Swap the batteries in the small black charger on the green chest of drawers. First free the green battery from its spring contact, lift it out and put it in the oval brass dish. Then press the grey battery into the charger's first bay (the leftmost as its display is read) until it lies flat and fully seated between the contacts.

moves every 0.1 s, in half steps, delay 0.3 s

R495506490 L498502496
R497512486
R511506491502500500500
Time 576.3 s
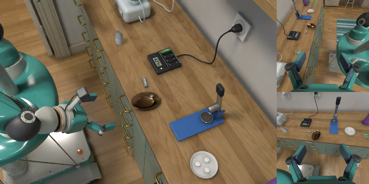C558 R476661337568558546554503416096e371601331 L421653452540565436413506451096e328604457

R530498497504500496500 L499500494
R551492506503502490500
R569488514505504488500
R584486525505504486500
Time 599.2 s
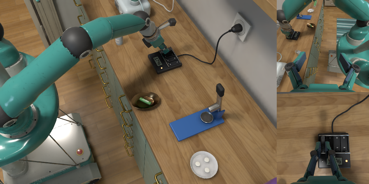C558 R529714442546587520540500408017e451639377 L421653452540565436413506451096e328604457

R496482494
R500482496
R504486496
hold
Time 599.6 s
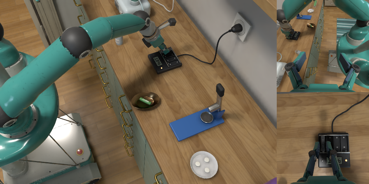C558 R529712442546587520540500408020e450638377 L421653452540565436413506451096e328604457

hold
hold
R496500494500500498480
hold
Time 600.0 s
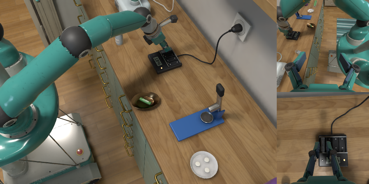C558 R530710442546587520540500408020e451639377 L421653452540565436413506451096e328604457

hold
hold
hold
hold
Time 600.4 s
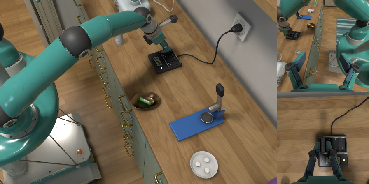C558 R530709442546587520540500408017e450639377 L421653452540565436413506451096e328604457

hold
hold
R498504494
R500506496
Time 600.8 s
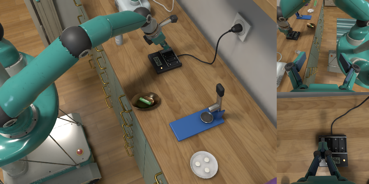C558 R530709442546587520540500408000e450639377 L421653452540565436413506451096e328604457

R502508496
R501510494
R498510494
R496510494
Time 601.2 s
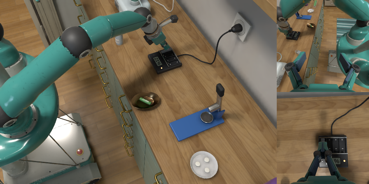C558 R531710443546587520540500408000e451640378 L421653452540565436413506451096e328604457

R496512494
R497512492
R497516492
R498520494
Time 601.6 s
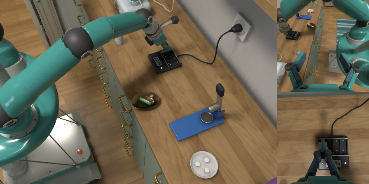C558 R532712443546586520540500408000e452641378 L421653452540565436413506451096e328604457

R499524494
R499528494 L502500496
R498504494500500500500 L502504498
R495506492
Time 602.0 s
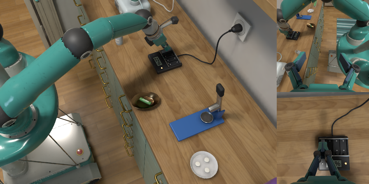C558 R532712443547586520540500408000e452642379 L421653452541565436413506451096e328604457

R495506492
hold
hold
hold
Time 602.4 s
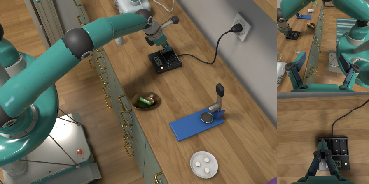C558 R532712443547586521540500408000e452641378 L421654452540565436413506451096e328604457

R491492491498502502509
R487472489498502502525
R475446486
R462432481500502500540
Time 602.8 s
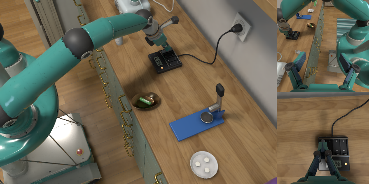C558 R532712443547586520540500408000e451641378 L421654452540565436413506451096e328604457

R456430478500502500540
R454438476500502500540
R464454481500502500540
R477470486500502500535
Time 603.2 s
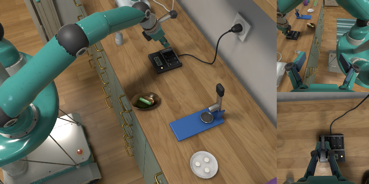C558 R527699441546587519539500408024e446631374 L421653452540565436413506451096e328604457

R487488491
R493498493
hold
hold
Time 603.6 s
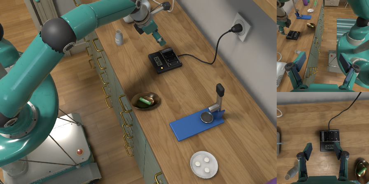C558 R521690438547586519538500407079e442625370 L421654452540565436413506451096e328604457

hold
hold
hold
hold
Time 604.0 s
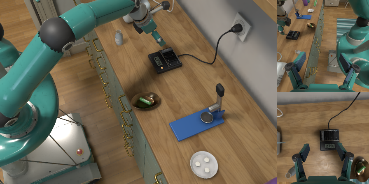C558 R520690438546587519538500407080e442625370 L421654452540565436413506451096e328604457

hold
hold
hold
hold
hold
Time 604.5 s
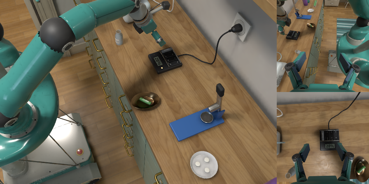C558 R520690438546587519538500407080e442625370 L421654452540565436413506451096e328604457

hold
hold
hold
hold
hold
